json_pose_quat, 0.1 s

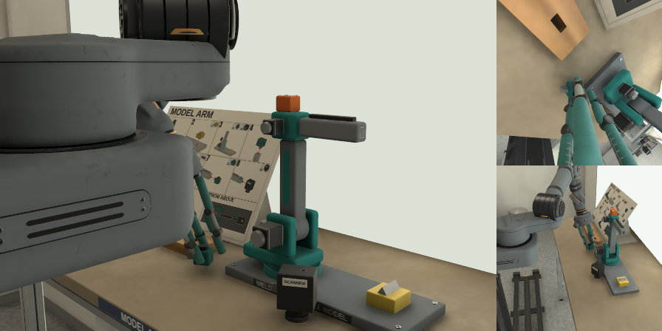R 468 287 41, 21 -32 -92, 98 5 21, 33. Base. Camera -136 -424 373, 69 70 -19, 71 -71 -1
{"arm": {"position": [0.468, 0.287, 0.041], "rotation": [0.191, 0.688, 0.699, -0.041], "gripper": 0.033}, "base": [0.000, 0.000, 0.000]}

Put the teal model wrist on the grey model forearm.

{"arm": {"position": [0.443, 0.262, 0.066], "rotation": [0.191, 0.703, 0.684, -0.048], "gripper": 0.030}}
